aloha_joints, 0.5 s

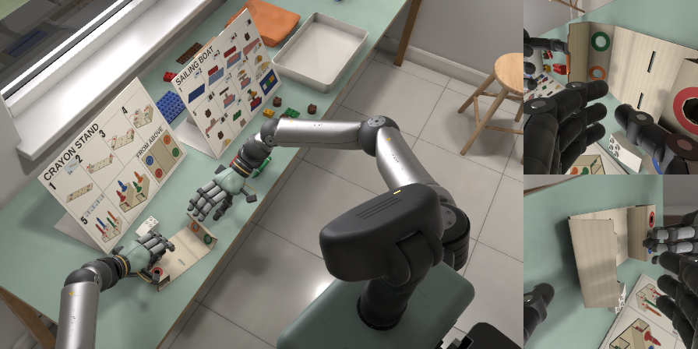R joints 72 41 -95 69 -38 40 39, 621 -118 86, 2 82 -57, 1 57 82, 95, tips 0 -62 143, 23 51 147, 0 50 147, -23 50 146. L joints 68 36 -92 73 -31 30 47, 626 37 75, 8 -83 -55, -5 55 -83, 6, tips 0 13 145, 23 -11 147, 0 -11 147, -23 -11 147. Torso joints 714. Base. Camera -32 379 1336, 41 -45 -79, -71 -71 3
[1.187, 0.625, -1.610, 1.268, -0.538, 0.523, 0.820, 0.05, 0.000, 0.013, 0.145, 0.023, -0.011, 0.147, 0.000, -0.011, 0.147, -0.023, -0.011, 0.147, 1.256, 0.714, -1.653, 1.210, -0.668, 0.699, 0.674, 0.75, 0.000, -0.062, 0.143, 0.023, 0.051, 0.147, 0.000, 0.050, 0.147, -0.023, 0.050, 0.146, 0.714, 0.000, 0.000, 0.000]

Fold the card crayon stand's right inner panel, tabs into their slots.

[1.165, 0.671, -1.619, 1.215, -0.536, 0.638, 0.758, 0.05, 0.000, 0.013, 0.145, 0.023, -0.012, 0.147, 0.000, -0.012, 0.147, -0.023, -0.012, 0.147, 1.257, 0.711, -1.655, 1.203, -0.669, 0.702, 0.671, 0.68, 0.000, -0.053, 0.145, 0.023, 0.051, 0.147, 0.000, 0.051, 0.147, -0.023, 0.051, 0.146, 0.715, 0.000, 0.000, 0.000]
